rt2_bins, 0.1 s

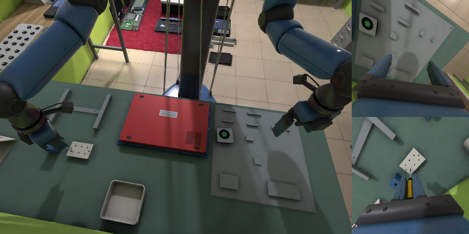R 625 -364 93, 0 0 -100, 63 78 0, 18. L 480 339 135, 0 0 -100, -30 95 0, 94. Base. Camera 794 19 633, -51 -7 -86, -16 99 2

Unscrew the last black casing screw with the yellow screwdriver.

0 128 128 127 128 128 128 255 128 128 128 128 128 128 0 128 128 128
